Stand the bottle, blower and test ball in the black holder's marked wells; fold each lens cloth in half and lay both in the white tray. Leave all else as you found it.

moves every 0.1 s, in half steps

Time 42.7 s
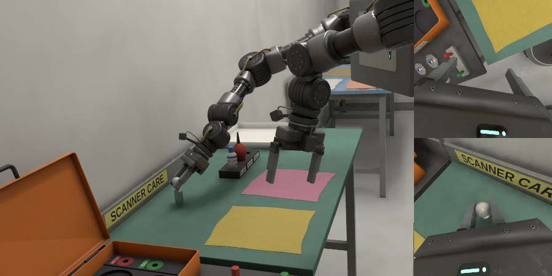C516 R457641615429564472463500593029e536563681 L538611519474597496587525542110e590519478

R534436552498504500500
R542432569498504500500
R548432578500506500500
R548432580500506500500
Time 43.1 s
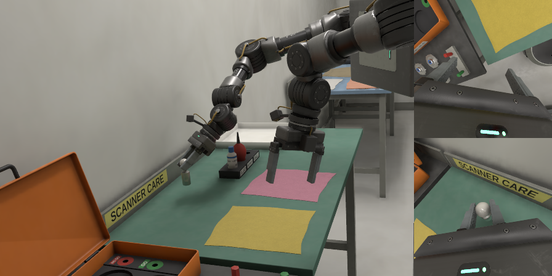C516 R465629627428564474466500594029e536552699 L538611519474597496587525542110e590519478

R550432579500506500500
R550432579500506500500
R550432579500506500500
R548432580500506500500e531450585
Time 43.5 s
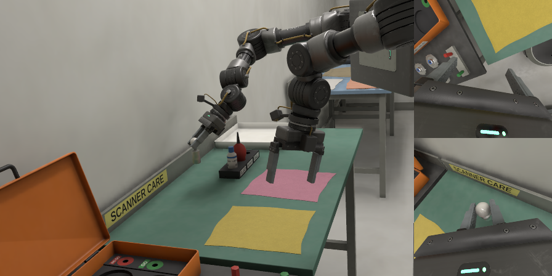C516 R475616642427564477470500595029e540544717 L538611519474597496587525542110e590519478

R550434581500506500500e535452581
R549438583500506498500e540454578
R553448585500506498500e548462580
R554458588500506500500
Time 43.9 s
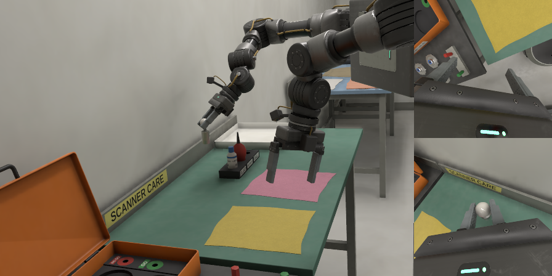C516 R484604658426565480474500596029e548535732 L538611519474597496587525542110e590519478

R558476591500506500500
R559488595498506500500
R560496599498506500500
R562498600500506500500
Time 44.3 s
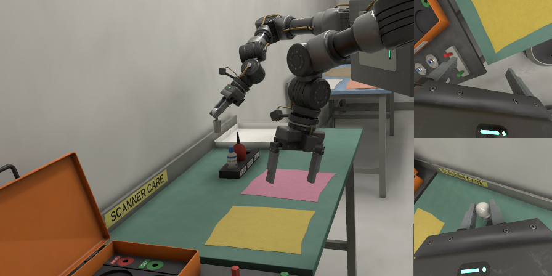C516 R495601677426564482478501597029e562534749 L538611519474597496587525542110e590519478

R562500598500506500500
R563500596500506500500
R560506591
R557516586500504500500
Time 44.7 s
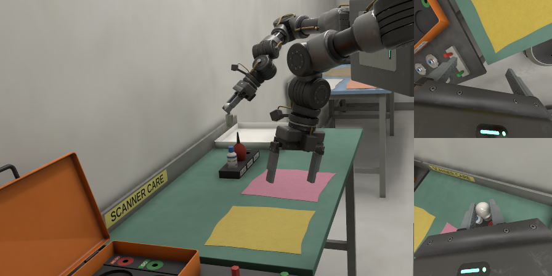C516 R507602695425564485481501598029e584536764 L538611519474597496587525542110e590519478

R549538576500506500500
R543558567500506502500
R533580554500506502500
R530592548500506500500
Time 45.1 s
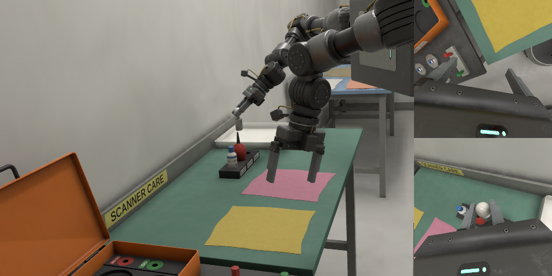C516 R516612709424564487485501599029e598538770 L538610519474597496587525542110e590519478

R525596542500506500500
R525590536500504500500
R520578529500504500500
R515560518
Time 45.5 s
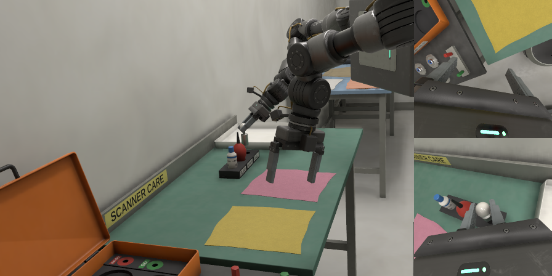C516 R520630716424564490488501599029e596543768 L538610519474597495587525542110e590519478

R507538508
R504524501
hold
hold
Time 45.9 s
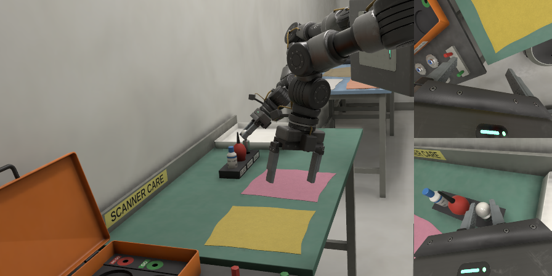C516 R521636717424564490488501599029e594546767 L538611519474597495587525542110e590519478

hold
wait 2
R500500500
R498506500
R498510498502500502500
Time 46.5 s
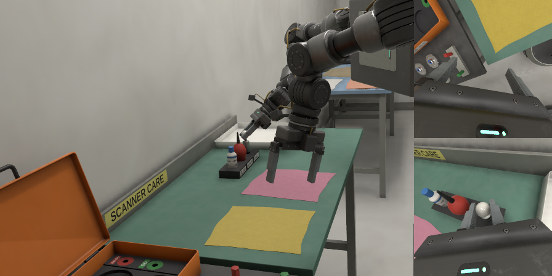C516 R521636717424564490488501599029e594546767 L538610519474597495587525542110e590519478

R500512498
R502510500
R502510500
R500510500
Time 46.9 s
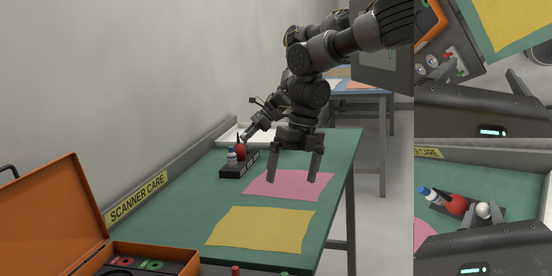C516 R521639717423564491488501599029e592548766 L538610519474597495587525542110e590519478

R500512498
R502512500
R502512500
R502510500
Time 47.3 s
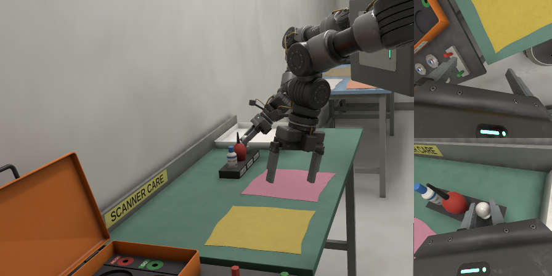C516 R521642717423564491488501599029e591550765 L538611519474597495587525542110e590519478

R500510498
R500510498
R500510500
R502508500
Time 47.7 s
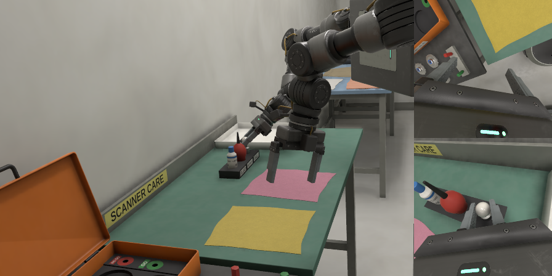C516 R521643717423563491489500599029e590551765 L538610519474597496587525542110e590519478

R500498500
hold
hold
hold
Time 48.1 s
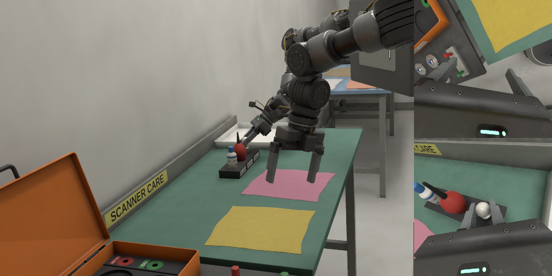C516 R521643717423564491488501599029e590551765 L538611519474597495587525542110e590519478

hold
hold
R502500500500500500523 L495504503498504498460
L488508508499510496460
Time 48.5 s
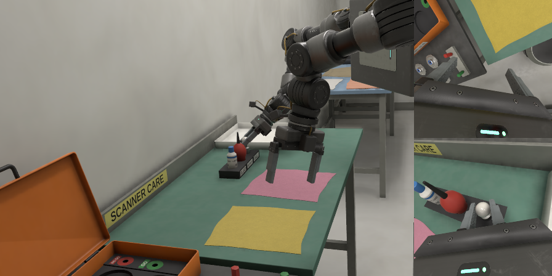C516 R521643717423564491488501599029e590551765 L537611519475597495588525541107e589519478

L478518516497520493460
L471524522496526491460
L463530529494534489467
R502500500 L459532530495536487500
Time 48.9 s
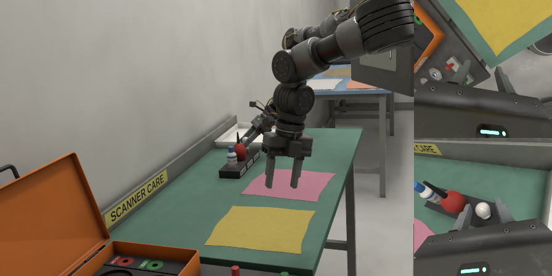C516 R521643717423564491488500599052e590551765 L531616524481598497595519523052e583521484

R508492502 L456534531495538487500
R516480501 L456532531497538487500
R529464500498500500500 L458532532497538487500
R540452494497504497500 L459532530498540489500
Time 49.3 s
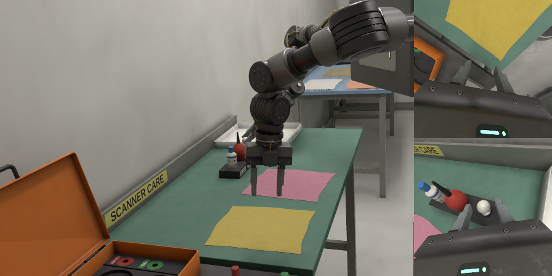C516 R525638717424564490489501599052e593549766 L523622530490599498599510497052e573525495

R540452476491510494500 L458534532498540489500
R531460452484516488500 L459532530501538488500e456512568
R517476422477524483500 L461530528501534488500e460516569
R507490403472528478500 L464524523500530492500
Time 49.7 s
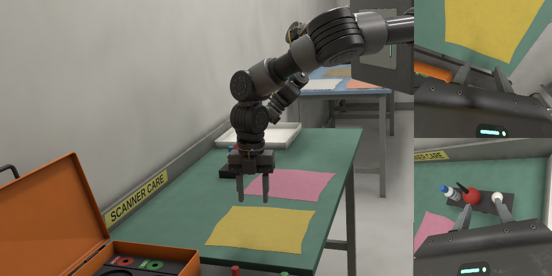C516 R530632707428569492502513599052e595545767 L515628536498600500596502472052e564528508

R503502402472530478500 L476520515499520494500
R501498412476528480500 L486508509500512498500
R503500419478526481500e397494445 L495506505500506498500
R502498425480526481500e377480426
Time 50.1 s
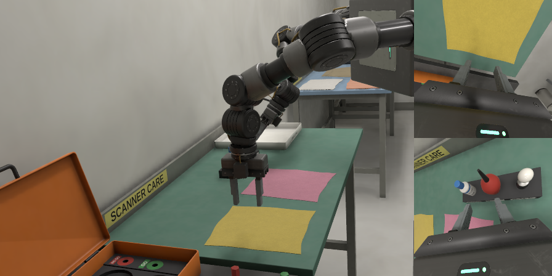C516 R531631689437577492522528593052e579548760 L512630537500600500593500464052e561530514

R501500431483526482500e359472404
R500502436485526482500e360466383
R499502430485526482500e359458358
R499502428483530482500e379464353
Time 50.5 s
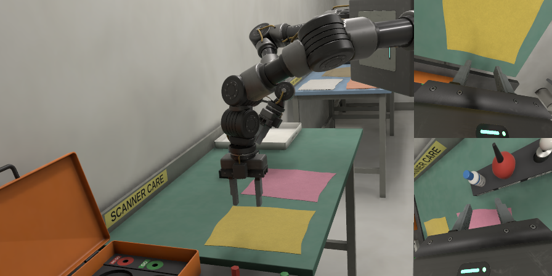C516 R531631676444582493541535584052e554542740 L512631537500600500593500464052e561531515

R501502422484532480500e400470349
R501502410482538478500e415472344
R500500396483542476500e430476343
R503500386481546473500e448476355
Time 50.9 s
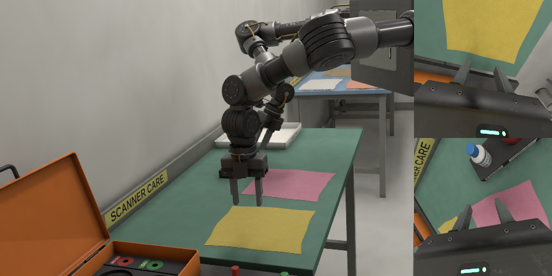C516 R531631658455589495565537566052e537537711 L512631537500600500593500464052e561530515

R503500384481548473500e467480372
R503498386483550476500e475478380
R504500386485550476500e486486386
R503498386487550477500e490492397
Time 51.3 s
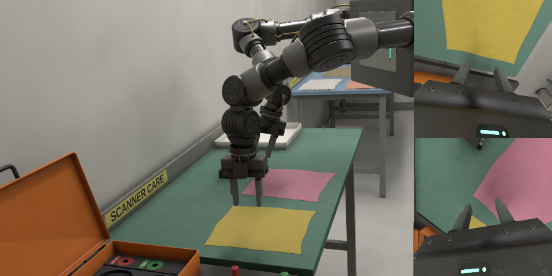C516 R531631635468595497588530536052e532534687 L512631537500600500593500464052e561531515

R503498384487550475500e498500407
R503498386489550475500
R503498386491550477500
R502496388493550478500
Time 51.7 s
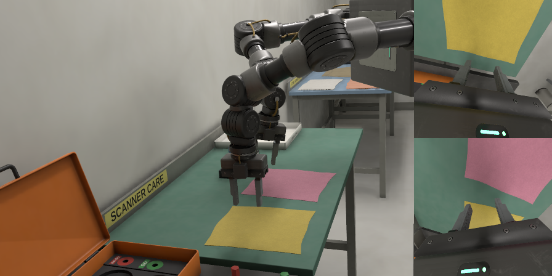C516 R531631613483599499599517502052e532535668 L512631537500600500593500464052e561531515

R504498388495550478500
R503498392496548479500
R503498402498542481500e526506409
R502498425499532487500e524498427
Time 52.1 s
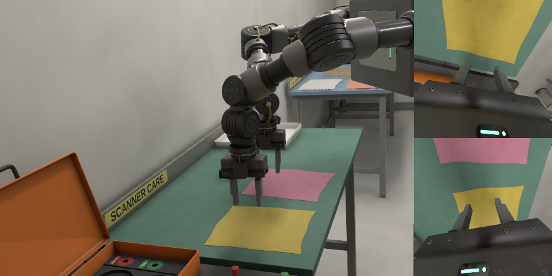C516 R532631592498600500596502471052e536538650 L512631537500600500593500464052e561531515

R499498451500522492500
R499498475499512496500
hold
hold
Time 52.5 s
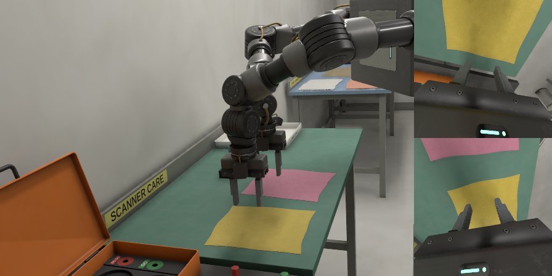C516 R532630587501600500593499464052e539538643 L512631537500600500593500464052e561531515

hold
hold
hold
R500512500 L500512500
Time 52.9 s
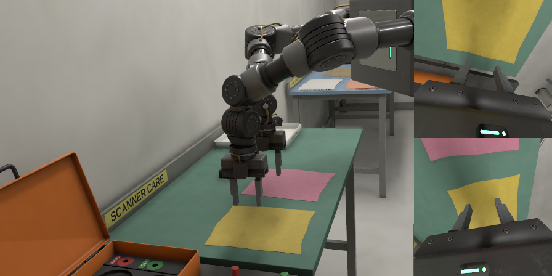C516 R532630588500600500593500464052e538538643 L512631537500600500593500464052e561531515

R500528502 L500526502
R500554502 L500552502
R498572502 L499570504
R500588502 L499588504
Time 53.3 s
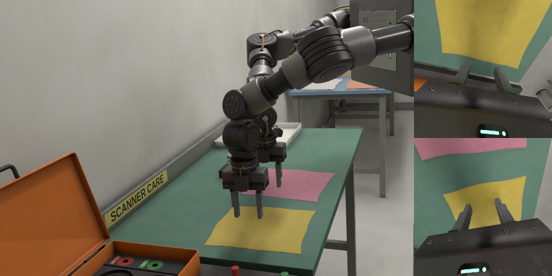C516 R532642588501600500593499464052e540544642 L512641538501600500593499464052e560537517

R500592502 L499590504500502502500
R500584502 L499582504
R500570502500502502500 L500570502
R500550502 L500550502
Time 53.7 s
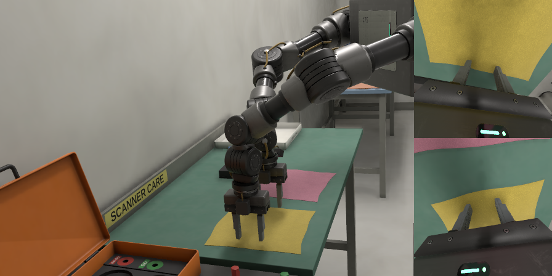C516 R532657588500600500593500464052e543556640 L512657538500600500593500463052e560550522

R502534500e509518488 L500534500
R500520500 L500520502
R500510498 L500512500
R500508500500500500500
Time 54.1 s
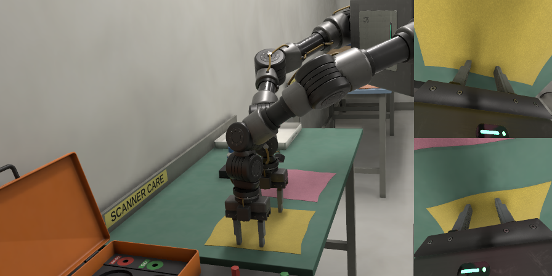C516 R532660588500600500593500464052e545558638 L512660538499600500593500463052e560554524

hold
hold
L500508500500500500500
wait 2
R500508500500500500492 L500508500500500500492
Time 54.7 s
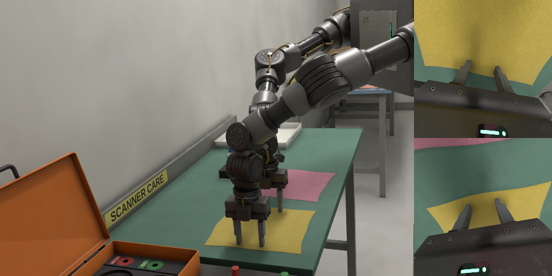C516 R532660588500600500593500464052e545558638 L512660538500600499593500463052e560554525

hold
hold
R498508500500500500492 L500508500502500498492
hold
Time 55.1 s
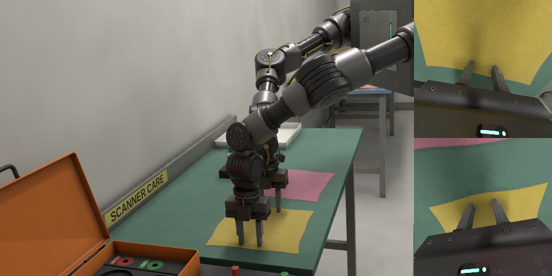C516 R532660588500600500593500464039e545558638 L512660538500600499593500463038e560554525

R498508500500500500492 L500508502500500500492
L500508500500500500500
R498508500500500500492 L500508500500500500492
hold
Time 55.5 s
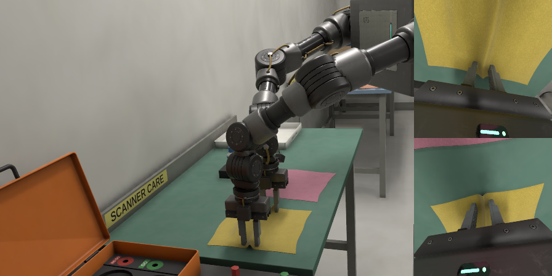C516 R532660588500600500593500464026e545558638 L512660538499600499593500463025e560554525

R498508502500500500492 L500508500500500500492
hold
R498508502500500500492 L500508500502500498492
hold
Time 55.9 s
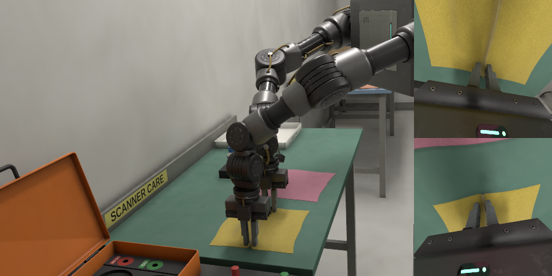C516 R532660588500600500593500464013e545558638 L512660538499600499593500463012e560554525

R498508502500500500495 L500508500500500500496
L500508500500500500500
R498508502500500500497 L500508500500500500497
hold
